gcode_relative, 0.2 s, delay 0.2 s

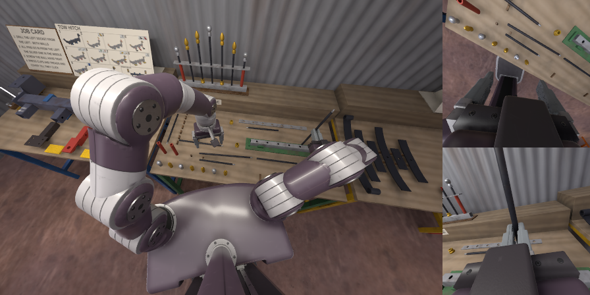R 372 -615 220, 97 -25 -1, -25 -97 -1, 11. L 350 -29 335, 0 0 -100, 0 -100 0, 94. Base. Camera 6 -16 902, 48 -9 -87, -19 -98 0

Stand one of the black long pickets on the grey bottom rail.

T1 G91 G1 X-1.1 Y1.9 Z-3.4 A0.0 B0.0 C0.0 S0.0
